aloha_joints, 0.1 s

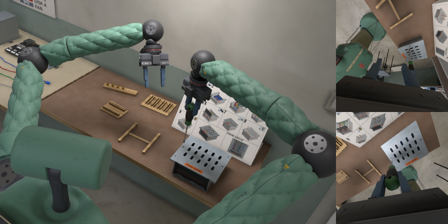R joints 131 28 -109 102 -54 85 83, 688 -17 284, -3 1 -100, -29 -96 0, 32. L joints 107 46 -80 99 137 -98 -66, 676 157 325, -34 -41 -85, 76 -65 0, 54. Torso joints 505. Base. Camera -243 -410 1034, 70 37 -61, 55 -82 13
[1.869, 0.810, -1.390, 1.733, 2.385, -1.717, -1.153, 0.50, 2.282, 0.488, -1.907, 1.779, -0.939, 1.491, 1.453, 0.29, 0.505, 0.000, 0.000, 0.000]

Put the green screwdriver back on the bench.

[1.868, 0.810, -1.390, 1.733, 2.384, -1.717, -1.154, 0.50, 2.251, 0.490, -1.867, 1.758, -0.916, 1.548, 1.266, 0.00, 0.505, 0.000, 0.000, 0.000]
